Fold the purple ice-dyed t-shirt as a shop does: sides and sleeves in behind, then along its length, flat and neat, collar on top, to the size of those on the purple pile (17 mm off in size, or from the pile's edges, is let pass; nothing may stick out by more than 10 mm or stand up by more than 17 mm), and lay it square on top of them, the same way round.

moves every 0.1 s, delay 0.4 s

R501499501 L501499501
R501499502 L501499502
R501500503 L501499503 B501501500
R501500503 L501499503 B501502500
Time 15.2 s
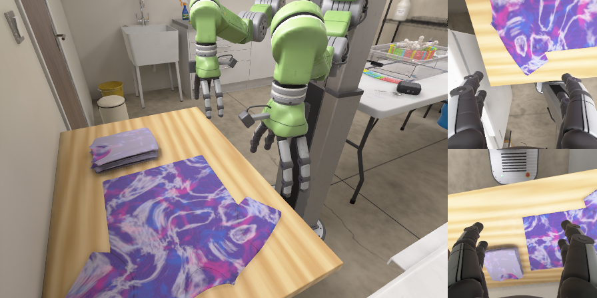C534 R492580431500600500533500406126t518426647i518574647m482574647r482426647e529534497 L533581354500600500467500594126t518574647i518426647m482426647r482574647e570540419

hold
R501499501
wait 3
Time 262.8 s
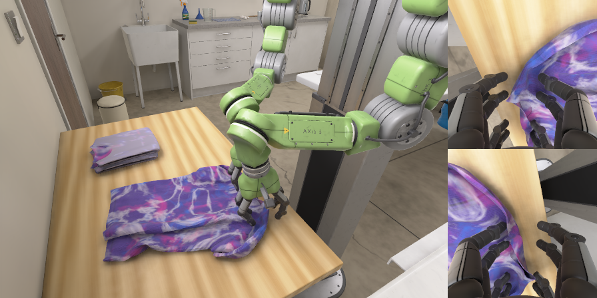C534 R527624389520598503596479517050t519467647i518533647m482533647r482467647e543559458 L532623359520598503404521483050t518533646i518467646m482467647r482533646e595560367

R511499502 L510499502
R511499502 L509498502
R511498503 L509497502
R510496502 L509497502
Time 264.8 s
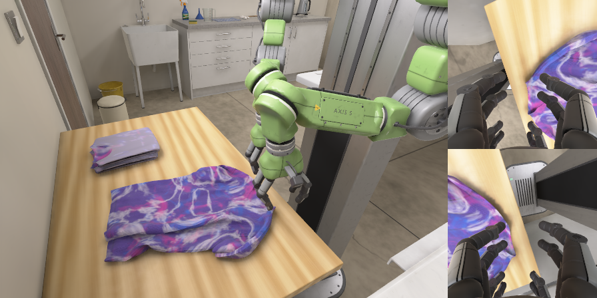C534 R539610391516599502597484519056t519464647i518536647m482536646r482464647e544556465 L541610360516599502403516481057t518536646i518464646m482464647r482536646e607554368

R487487501499498504500t500496500i500504500m500504500r500495500 L491487499499498504500t500504500i500496500m500496500r500504500
R486487501499498504500r500497500 L489487499499498504500
R484488501499498504500t500495500i500505500m500505500r500495500 L488488499499498504500t500504500i500496500m500496500r500504500
R482488501499499505500t500498500i500503500m500503500r500498500 L487488498499498504500t500502500m500498500r500502500
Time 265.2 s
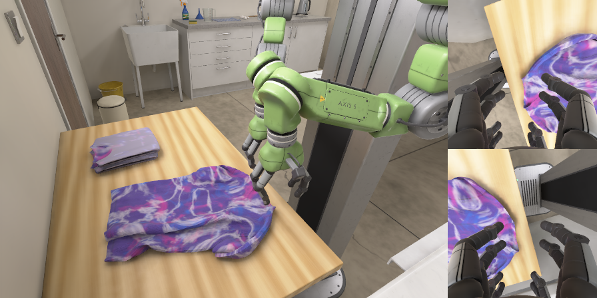C534 R536605391510599501597489523062t519461647i518539647m482539646r482461647e544554465 L539605360511599502403511478063t518539646i518461646m482460647r482539646e608554368

R480489502499499505500t500496500i500505500m500505500r500496500 L486488498499498504500t500504500i500495500m500496500r500505500
R479488502499498504500i500503500m500503500 L484488498499499504500t500502500i500497500r500502500
R478489502500498504500t500495500i500505500m500505500r500495500 L484489498499499504500t500505500i500496500m500495500r500505500
R478490502500498504500t500498500i500502500m500502500r500497500 L483490498499498504500t500502500i500498500m500498500r500502500
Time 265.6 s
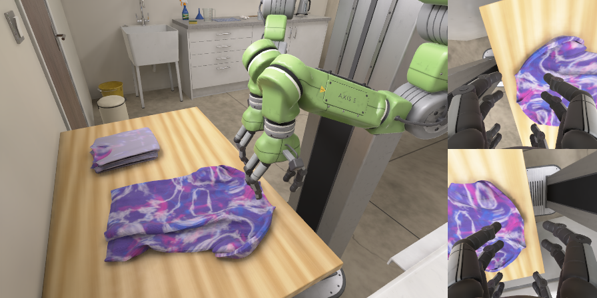C534 R529600391505600500597495525070t519457647i518543647m482543647r482457647e544552465 L534600359505600501403505475070t518543646i518457646m482457647r482543646e606554368

R478491501499498504500t500496500i500504500m500504500r500496500 L484491498499498503500t500504500i500496500m500496500r500505500
R477491501499498504500 L484491498499498503500t500502500i500498500m500498500r500502500
R478492502499499504500t500496500i500504500m500504500r500496500 L484492498499499503500t500504500i500496500m500496500r500504500
R480492502499499503500t500498500i500502500m500502500r500498500 L485493498499499503500t500502500i500498500m500498500r500502500
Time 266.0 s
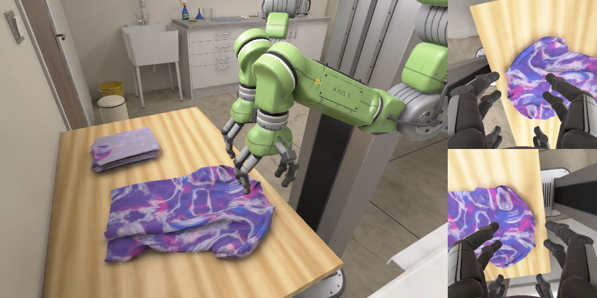C534 R520595392499600499596501528079t519453647i518547647m482547647r482453647e545550464 L528595358499600499404499473078t518547646i518453646m482453647r482547647e602554367

R482494501500499503500t500498500i500503500m500503500r500497500 L487494499499499503500t500503500i500496500m500496500r500503500
R484495501500499503500 L488494499500499503500
R490497501 Li500498500m500498500r500502500
Rt500499500
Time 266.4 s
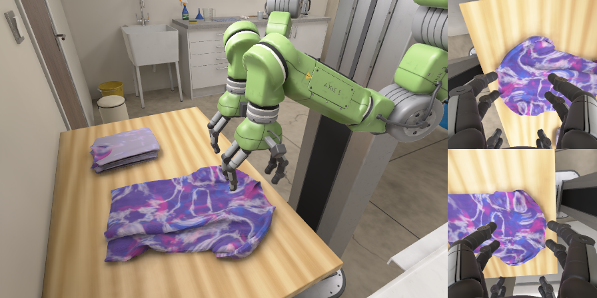C534 R511592392494600497595506530086t519449647i518551647m482551647r482449647e544549462 L521592357495600498405494471085t518551646i518450647m482450647r482550647e597555367

L500500500
hold
hold
hold
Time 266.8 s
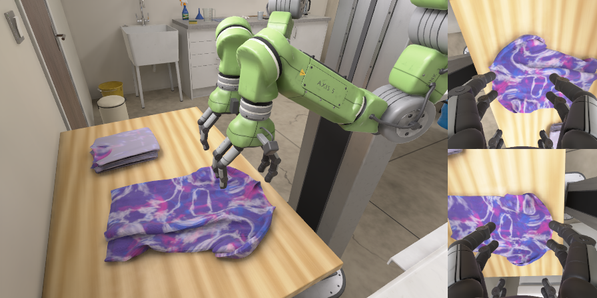C534 R505590392492600497595509531089t519448647i518553647m482553647r482447647e544548461 L517590357492600498405492469090t518553646i518447647m482447647r482552647e593555366

R500502500 L501502501
R500509500e500504500 L501508501e501505499
R500514500e500509501 L500514500e501509499
R501513501e500511500 L500514500e500511499
R501510501e500511500 L501510500e500511499
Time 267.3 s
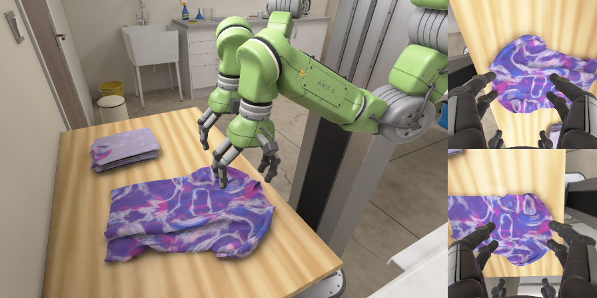C534 R505590393491600497595509531090t519447647i518553647m482553647r482447647e544548461 L517590356492600497405491469090t518553646i518447647m482447647r482553647e593555366

R501510501e500511500 L501510501e500511499
R500511500e500511499 L501511501e500511499
R500511500e499511499 L501511500e500511499
R500511500e500511499 L500510500e499511499
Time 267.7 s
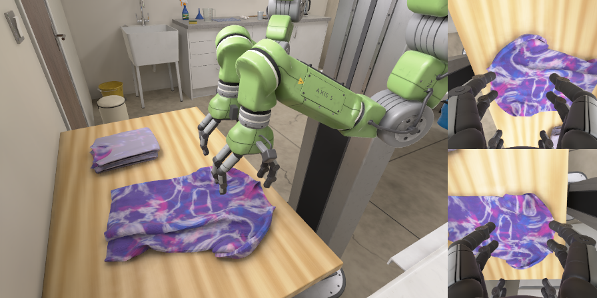C534 R505595392492600497595509531090t519447647i518553647m482553647r482447647e544551461 L517595356492600497405492469090t518553646i518447647m482447647r482553647e593558366

R501509500e500510500 L500509500e499510499
Re499507499 Le498507499
Re499504499 Le499504499
R500499501
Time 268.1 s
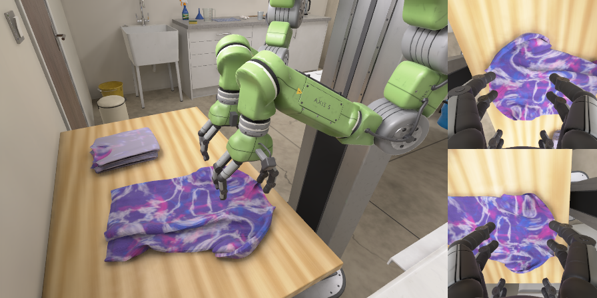C534 R505599392492600497595509531090t519447647i518553647m482553647r482447647e544556461 L517599357492600497405491469090t518553646i518447647m482447647r482553647e594563366

hold
hold
R501501500500502500500t500506500i500496500m500495500r500505500e499506499 L496500499500498500500t500494500i500505500m500505500r500495500
R502502500500504499500t500511500i500490500m500489500r500510500 L491500498500495500500t500488500i500511500m500510500r500489500
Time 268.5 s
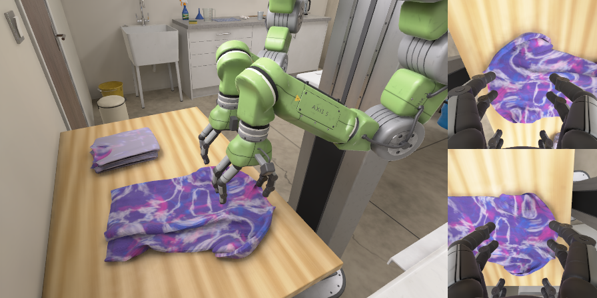C534 R505601392492600497595509531090t519447647i518553647m482553647r482447647e544559461 L517602357492600497405491470090t518553646i518447647m482447647r482553647e593566366

R502502501500506499500t500512500i500489500m500488500r500512500 L488500497500494500500t500488500i500512500m500512500r500488500
R501502501499507499500i500489500m500488500r500512500 L487500498500493500500t500492500i500512500m500512500r500488500
R502503501499508500500t500504500i500488500m500488500r500512500 L485500498501493500500t500496500i500512500m500512500r500488500
R503503501499509500500t500503500i500488500m500488500r500512500 L484501499501492500500t500497500i500512500m500512500r500488500
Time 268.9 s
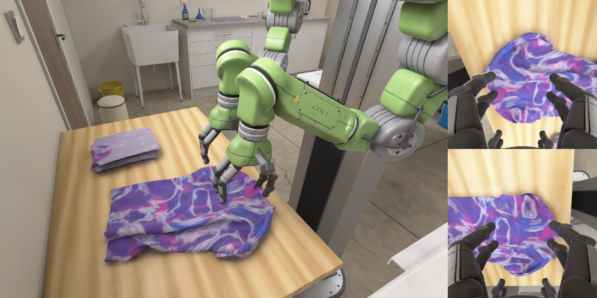C534 R505601392491600497595509530088t519448647i518552647m482552647r482448647e544560461 L516602356492600497405491469088t518552646i518448647m482448647r482552647e592567366

R503503501500509499500t500506500i500488500m500488500r500512500 L483501499501491500500t500494500i500512500m500512500r500488500
R503503501500510499500t500510500i500488500m500488500r500512500 L482502500500491500500t500489500i500512500m500512500r500488500
R503504501499511499500t500512500i500494500m500495500r500505500 L480502500501490500500t500488500i500505500m500505500r500495500
R503504501499511499500t500512500i500494500m500495500r500505500 L479502500501490500500t500489500i500505500m500505500r500495500
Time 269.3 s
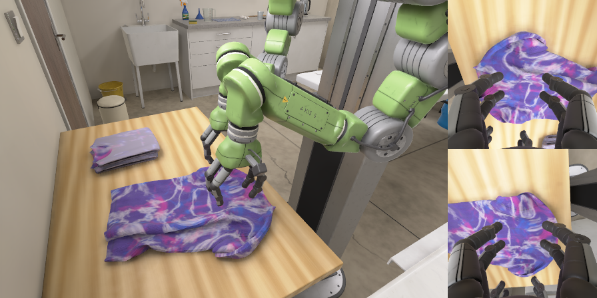C534 R506603393492600497598508521064t519460647i518540647m482538647r482462647e544561461 L510602355492600497409492460062t518540647i518462647m482462647r482538647e586567366

R503504501499511499500t500507498i500489497m500489497r500511497 L479502501501489500500t500494498i500511497m500512497r500489497
R503504501499512499500t500502500i500497500m500498500r500502500 L478502502501488500500t500499500i500502500m500502500r500498500
R504504501499513499500t500505498i500493498m500494498r500506498 L477502502501488500500t500495499i500506498m500506498r500494498
R504504501500513499500t500501501i500503501m500504501r500496501 L477503502501488500500t500487497i500514495m500514495r500486495
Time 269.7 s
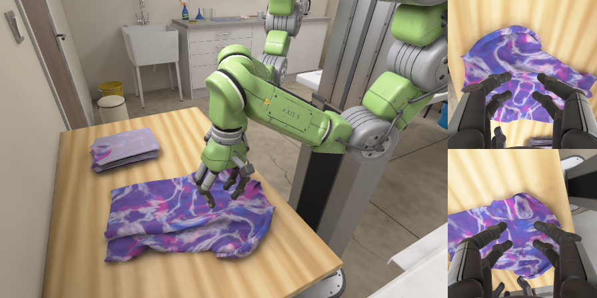C534 R507604393493600497600507506041t519469647i518526647m482525647r482475647e544563461 L503603355493600497415493448039t518530647i518475647m482474647r482525647e578567365

R504505501500513499500 L477504503500488500500t500501501i500498501m500498501r500502501
R504505501499514499500i500504501 L476504504500487500500t500503501i500494502m500494502r500506502
R504504501499514499500 L475503504501487500500
R504504501499514499500 L475503504501487500500
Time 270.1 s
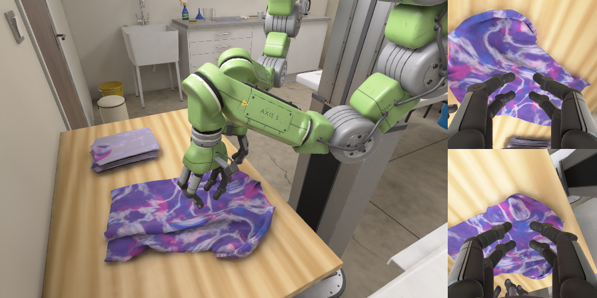C534 R508606393494600497599506489028t519476646i518520646m482520646r482480646e544564462 L493604355495600498425495434028t518524646i518480646m482480646r482520646e569566364

R505505501500514499500 L475504505501487501500
R505505501500514499500 L476504505501486501500
R504505502500515499500 L476504506501486500500
R504505501499515499500 L475504506501487500500
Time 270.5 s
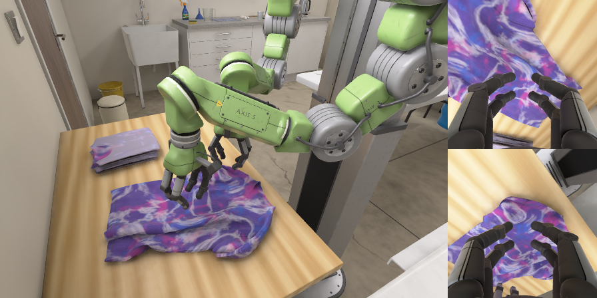C534 R509608394495600498595504469029t519477647i518522646m482523646r482477646e545566462 L483606356496600498438496421027t518523646i518479646m482479646r482521646e559565363

R504505501499514499500 L476505507501487500500
R504504501500514499500 L476505507500486500500
R504504501500514499500 L476505507500487500500
R505505501500514499500 L476504507500487500500
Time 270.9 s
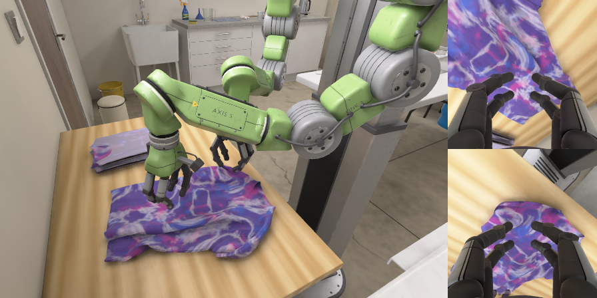C534 R511610394496600498587503450030t519477647i518523647m482523646r482477646e545567463 L472608358497600499455497411029t518523646i518478646m482478647r482522646e549563363

R505505501499513499500 L478505507501487500500
R504504501499513499500 L478504508501488501500
R504504501500513499500 L479504508500488501500
R504504501500513499500 L479505509500488500500
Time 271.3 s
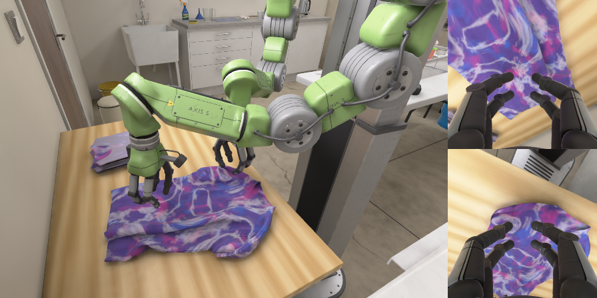C534 R512612394497600499575502433030t519477647i518523647m482523646r482477646e545568463 L462610360498600499473498404029t518523646i518478646m482478647r482522646e539560363

R504504501500512499500 L481505509501489500500
R503504501500511499500 L481504509501489500500
R503503501500511499500 L482504508500490500500
R503503501500510500500 L483504508500490501500
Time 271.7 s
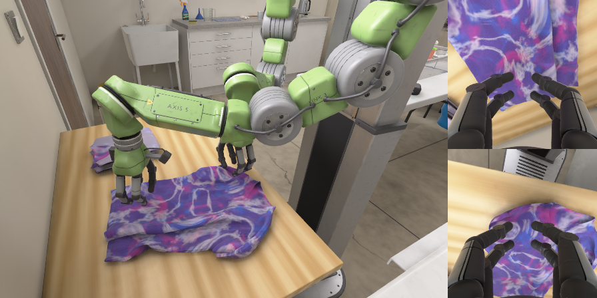C534 R514614395498600499560500420030t519477647i518523647m482523646r482477646e545570464 L452612363499600499491499400029t518523646i518478646m482478647r482522646e530556364

R504503501500510500500 L485504509500491501500
R504503500500509499500 L486504509500492500500
R503503500500508499500 L487504508500493500500
R502502501500507500500 L489504507501493500500
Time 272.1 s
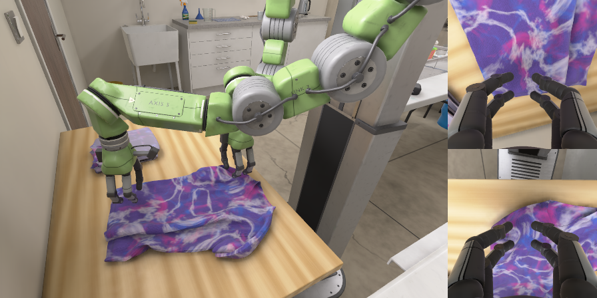C534 R515616395499600499546500411030t519477647i518523647m482523646r482477646e545570464 L443615367500600499507499400029t518523646i518478646m482478647r482522646e521551366

R502502501500506500500 L491503507500494500500
R503502500500505500500 L493502507500495501500
R502501500500504500500 L496501505500497501500
hold
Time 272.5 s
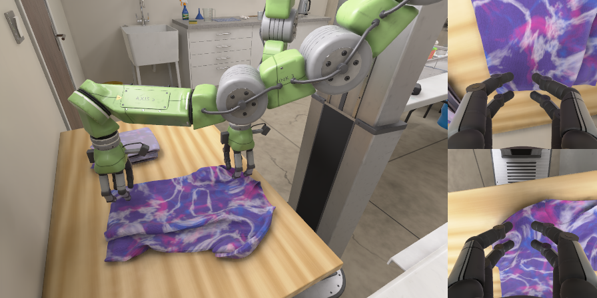C534 R516617395500600499534499406030t519477647i518523647m482523646r482477646e545571465 L437617370500600499519499402029t518523646i518478646m482478647r482522646e513546367

R501499500500500500500
hold
hold
hold
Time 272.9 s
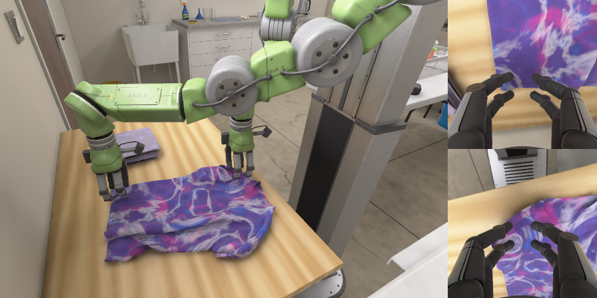C534 R516618395500600499526499404030t519477647i518523647m482523646r482477646e546571465 L434619373500600500526499403029t518523646i518478646m482478647r482522646e509542368

hold
L502499500
R502499499 L503498500
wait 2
R501500500
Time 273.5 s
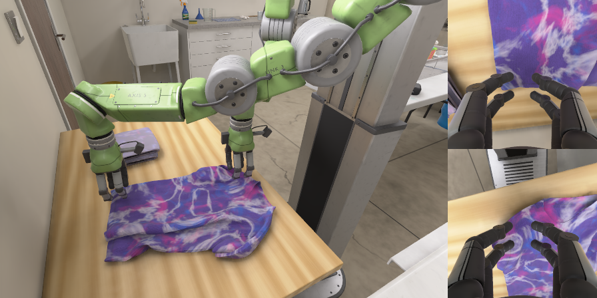C534 R516618395500600499526499404030t519477647i518523647m482523646r482477646e546571465 L433619373500600500526500403029t518523646i518478646m482478647r482522646e509542368

hold
R501501500t500498500i500502500m500502500r500498500 L501500500t500502500i500497500m500497500r500503500
R501502500 L501502500
R501503500i500502500 L501503499
R500504500 L502503499m500499500r500501500
R500505500 L502504499
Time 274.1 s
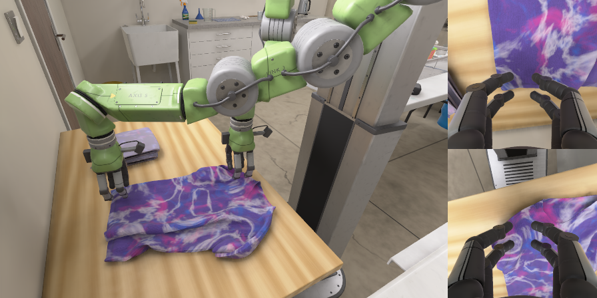C534 R517618395500600499526499404030t519477647i518523647m482523646r482477646e546571465 L434618373500600500526500403029t518523646i518478646m482478647r482522646e510543368

R501506500 L502505500
R501506500 L501505500
R501506500 L501505500
R500506500 L501506499
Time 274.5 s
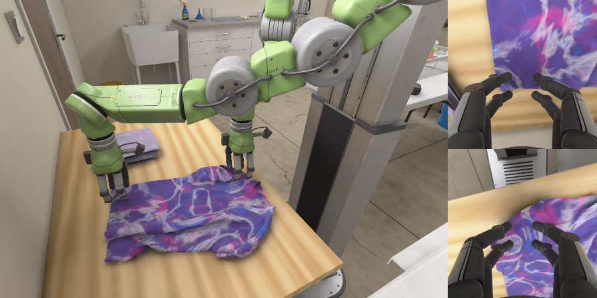C534 R516619395500600499526499404034t519475647i518525647m482525646r482475646e546572465 L434620373500600500526499403034t518525646i518475646m482475647r482525646e510543368

R501506500 L502506499500499500500
R501506499 L501505499e499503499
R501506499 L501505500
R500505500 L502505500
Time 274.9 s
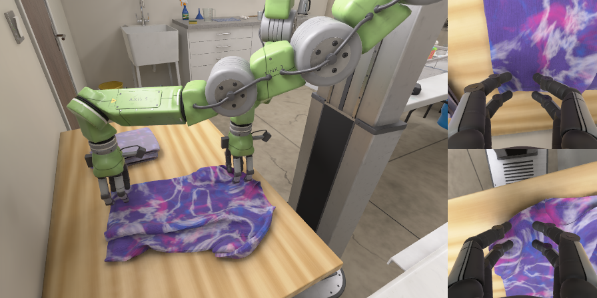C534 R516622395500600499526500404034t519475647i518525647m482525646r482475646e546572466 L434622373500600500526500403034t518525646i518475646m482475647r482525646e509543368

R500504500 L501504500
R501505500500499500500 L502504499
R501504500 L501503499
R501502500
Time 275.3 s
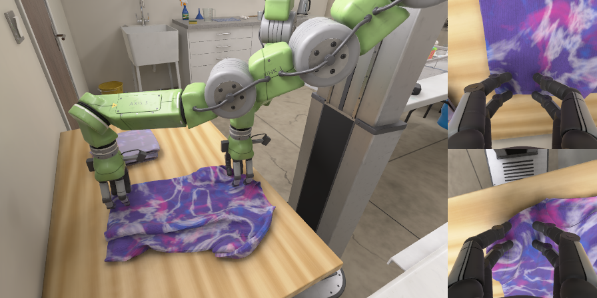C534 R516625395500600499527500404034t519475647i518525647m482525646r482475646e546574466 L434625372500600500527500404034t518525646i518475646m482475647r482525646e509544368

R501502500 L502502499
hold
Rm500501501
Rt500502499i500499500m500499500r500501500 Li500501500m500501500r500499500
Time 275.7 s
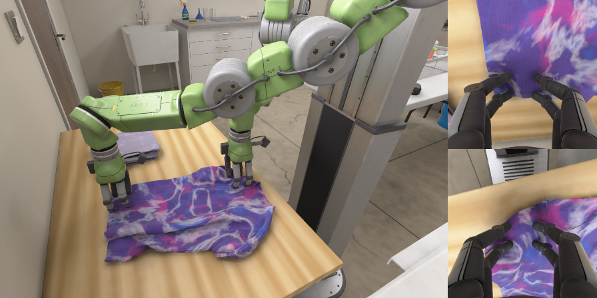C534 R516626395500600499527499404034t519475647i518525646m482524646r482475646e546574466 L434626372500600500527500404034t518525646i518475646m482475646r482525646e509544368

Rt500509497i500488497m500488497r500512497 Lt500491497i500514496m500514496r500486496
Rt500517494i500477492m500477492r500523492 Lt500482494i500526490m500527490r500474490
Rt500520492i500471488m500472488r500529488 Lt500476491i500533485m500533485r500467485
Rt500513496i500482493m500483493r500518493 Lt500485495i500520492m500520492r500480492
Rt500504500i500495499m500494499r500506499 Lt500494499i500507499m500509498r500491498
Rt500502501i500497500m500496500r500504500 Lt500496500i500505500m500507499r500493499
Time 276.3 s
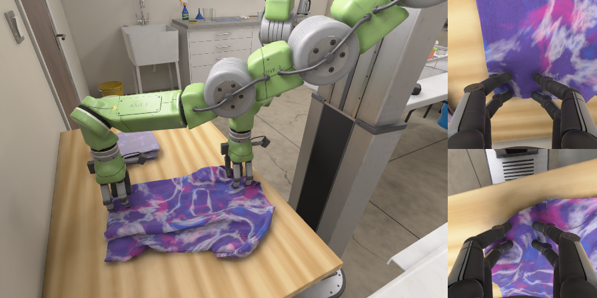C534 R516626395500600499527499404029t519477646i518523646m482522646r482477646e546574466 L434626372500600500527500404030t518523646i518477646m482477646r482523646e508544368

R501500500t500497502i500503502m500502502r500498502 Lt500501501i500498502m500500501r500500501
Rt500494503i500508504m500507503r500494503 Lt500505503i500492504m500494503r500506503
Rt500493503i500510504m500509504r500492504 L501500500t500506503i500490505m500491504r500509504
Rt500497502i500506503m500505503r500495503 Lt500503502i500493504m500494503r500506503
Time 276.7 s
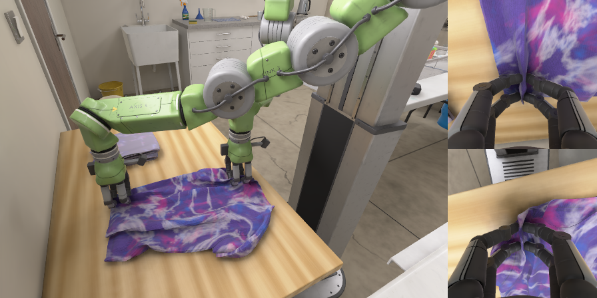C534 R516627395500600499527499404001t519490642i518507641m482508642r482491642e546574466 L434627372500600500527500404001t518511643i518493641m482492642r482508642e509544368

Rt500502499i500496499m500496499r500504499 L502501500t500498500i500504500m500504500r500496500
Rt500510496i500485494m500485494r500514494 L502502500t500492497i500513495m500513495r500487495
Rt500515494i500478490m500478490r500521490 Lt500490496i500516494m500516494r500484494
Rt500511496i500484493m500484493r500516493 Lt500494498i500509497m500509497r500491497
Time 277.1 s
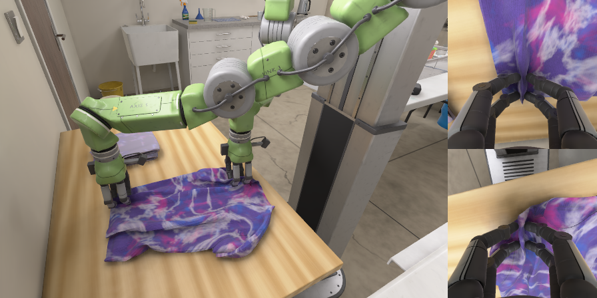C534 R516627395500600499527499404010t519486645i518512645m482513645r482487645e546574466 L434627372500600500527500404010t518514645i518488645m482488645r482512645e508544368

Rt500507498i500489496m500488495r500512495 Lt500498500i500504499m500505499r500495499
Rt500512494i500481490m500480490r500520490 Lt500493498i500509496m500510496r500490496
Rt500514493i500480489m500479489r500521489 Lt500490496i500513494m500514494r500486494
Rt500520489i500472482m500471482r500529482 Lt500483492i500523487m500524487r500476487
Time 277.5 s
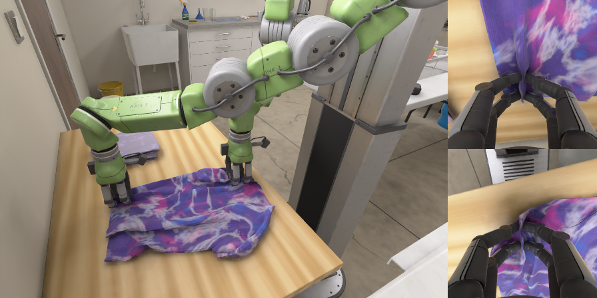C534 R516627395500600499527499404001t519490644i518507643m482508643r482491643e546574466 L434627372500600500527500404002t518511644i518492644m482492644r482509644e508544368

Rt500521489i500470481m500469481r500531481 Lt500479489i500529482m500530482r500470482
Rt500521488m500469480 Lt500477487i500532479m500532479r500467479
Rt500521488i500469480r500532480 Li500533479m500533479
Rm500468480 Lt500477487
hold
L502500500
R501499500 L502499500m500533478
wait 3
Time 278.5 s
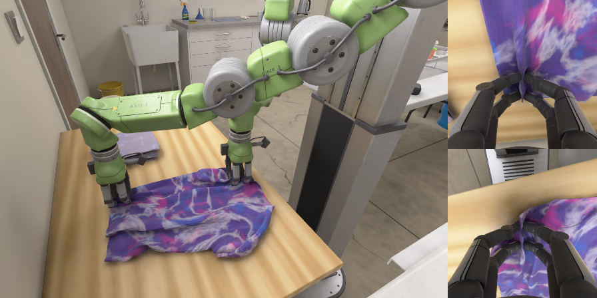C534 R516627395500600499527499404000t519491644i518507644m482508644r482491644e546574466 L434627372500600500527499404001t519509645i518492644m482492644r482508644e508543368

R501495500 L501496500
R501491500 L501492500
R501489499 L501489500
R501488499 L501488499
R501487500 L501487498
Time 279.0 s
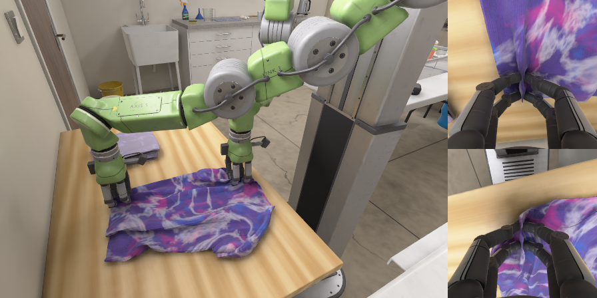C534 R516627395500600499527500404000t519491644i518507644m482508644r482491644e546574466 L434627372500600500527500404001t519509645i518492644m482492644r482508644e509544368

R501487501500499500500 L501486497500499500500
R500487502 L501485497500498500500
R499486502500498500500 L501485496500498500500
R499485502500497500500 L501484495500497500500
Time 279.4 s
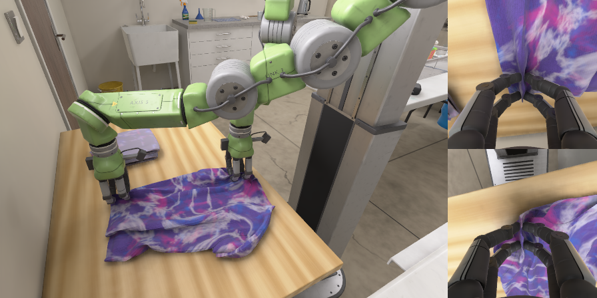C534 R516622395500600499527499404000t519491644i518507644m482508644r482491644e546573465 L434623372500600500527500404001t519509645i518492644m482492644r482508644e510544368

R499484503500497500500 L501484493500496500500
R498483504501496500500 L501483492500496500500
R497483505501495501500e500489498 L501482491501496500500e499498498
R497483506502494501500 L502482490501495500500
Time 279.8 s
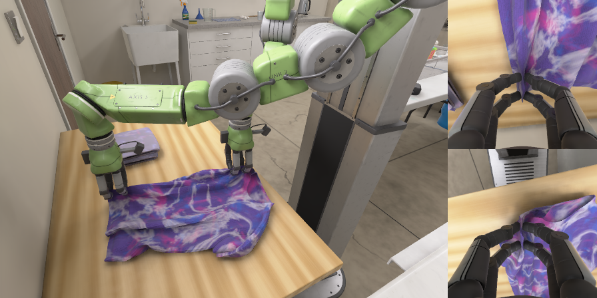C534 R516616395500600499530499405000t519491644i518507644m482508644r482491644e546572465 L434617370500600499529500404001t519509645i518492644m482492644r482508644e511544367

R496483506502494501500 L502482489501494500500
R495482506502494500500 L503482487502493501500
R494481506502493501500 L502480486502492501500
R493481507502492501500 L503481485502492501500
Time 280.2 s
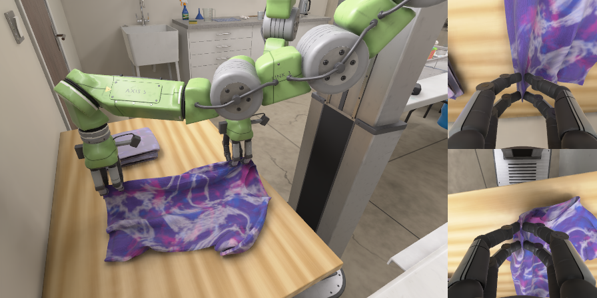C534 R514609397500600500536500407000t519491644i518507644m482508644r482491644e546569464 L434610367500600500535500406001t519509645i518492644m482492644r482508644e511543366

R492481507502491502500 L502480484502491501500
R490481508503491502500 L503481483503491501500
R489481507504490502500 L503479482503491502500i500533478
R488481507504490502500 L504480482504490502500
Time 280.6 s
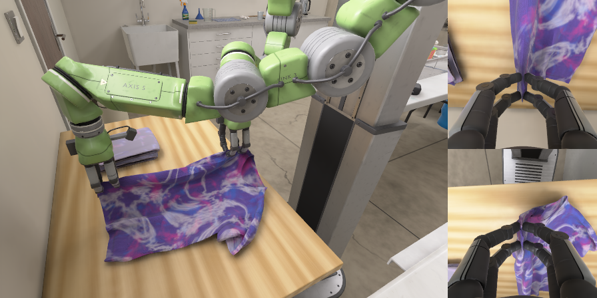C534 R512602400499600502545503410000t519491644i518507644m482508644r482491644e546564464 L435602362498600502544503410001t518509645i518492644m482492644r482508644e513543363

R487480507504490503500 L504480481504490502500
R485480506504490504500 L504481481504489503500
R484481505505489504500 L504480481504489503500
R483481505505489504500 L505480481504489504500
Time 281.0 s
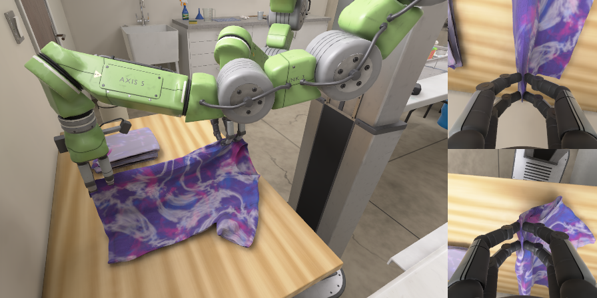C534 R507594403496600506556507418000t519491644i518507644m482507644r482491644e546557463 L436594355495600506555508417001t518509645i518492644m482492644r482508644e515541359

R482481505505489505500 L505480480504489504500
R481481504504489506500 L505481480505489505500
R480481504504489506500e495495492 L504481481505489505500
R478481503505489506500e494499490 L505482482505489505500e504500494
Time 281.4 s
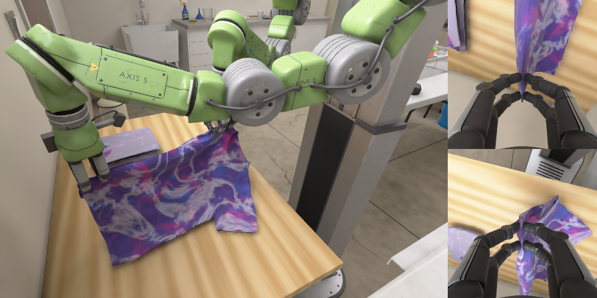C534 R500586405490599511568515428000t519491644i518507644m482507644r482491644e545549461 L437586347490599511567515427001t518509645i518492644m482492644r482508644e517540354

R477482502505489506500e493500489 L504481482504488506500
R477482501504488507500e493502490 L505482482504488506500
R476482501504488507500e493504490 L505482483504489506500
R476482501504489508500e492505490 L505482484504489507500e512496494
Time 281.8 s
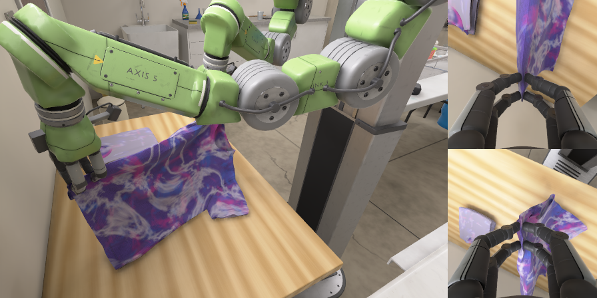C534 R491578407481597514577524440000t519491644i518507644m482507644r482491644e543544459 L438578339481597515576525440001t518509645i518492644m482492644r482508644e521540350

R476483500504489508500 L505483484504489507500
R475483500504489508500 L504483485503489507500r500467479
R475484499503489507500 L504484487503489507500
R474484498502490508500 L503483487503489507500
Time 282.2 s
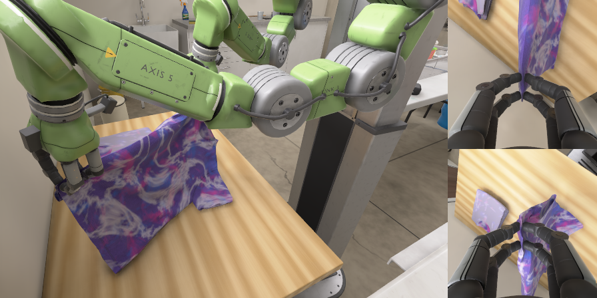C534 R480571407470594516583534456000t519491644i518507644m482507644r482491644e541545455 L440571331469594516582535455001t518509645i518492645m482492644r482508644e525541346

R474484498502490508500 L504484488503490507500
R474484498502490508500 L504485489502490507500
R474485498502489508500 L503485490501490508500
R474486497502490508500 L503485491501490507500
